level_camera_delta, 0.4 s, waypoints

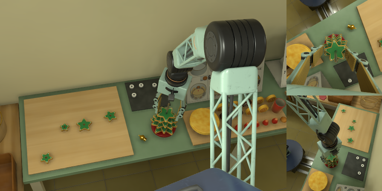R 212 1294 885, 0 100 0, -93 0 36, 84. Base. Camera 1424, 6 80 60, 100 -8 0

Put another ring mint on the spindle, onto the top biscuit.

R501482503 B500500500
